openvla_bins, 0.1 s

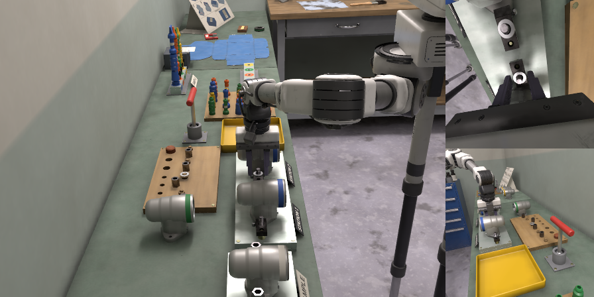R 95 59 1349, 5 90 43, -100 3 6, 31. Base. Camera 746, -5 -88 -46

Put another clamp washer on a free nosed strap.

128 128 128 128 128 128 91 128 128 128
